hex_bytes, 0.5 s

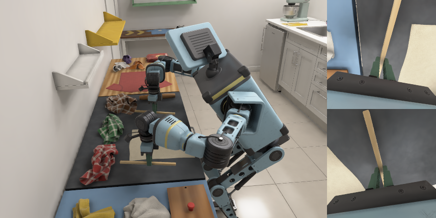R -81 748 1406, 0 100 2, 22 -1 98, 11. L -92 747 929, -1 100 0, 11 0 99, 11. Base. Camera 1600, -2 46 89, 100 4 0

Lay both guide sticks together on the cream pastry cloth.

6A64A57B77FE8066ADECE7878757668007F0768ED1800800800
